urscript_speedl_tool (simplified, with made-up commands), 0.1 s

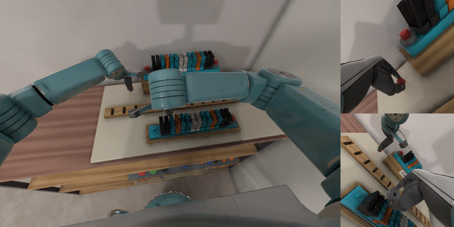R -5 375 284, 14 99 2, -12 -1 99, 20, tips 15 23 124, 15 71 125, 6 45 63. L -194 448 469, 0 100 -1, 15 -1 -99, 8, tips 15 -31 124, 15 -63 125, 7 -45 63. Base. Camera 1292, 0 82 57, 100 0 0

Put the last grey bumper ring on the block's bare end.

right: speedl(in_tool([0.196, -0.103, 0.029, -0.01, 0.03, -0.11]), a=5)
right: rq_move(241)
right: set_thumb([0.000, 0.000, 0.000])
right: set_index([0.000, 0.000, 0.000])
right: set_middle([0.000, 0.000, 0.000])
left: speedl(in_tool([0.000, 0.000, 0.000, 0.00, 0.00, 0.00]), a=5)
left: rq_move(255)
left: set_thumb([0.000, 0.000, 0.000])
left: set_index([0.000, 0.000, 0.000])
left: set_middle([0.000, 0.000, 0.000])
set_base([0.000, 0.000, 0.00])
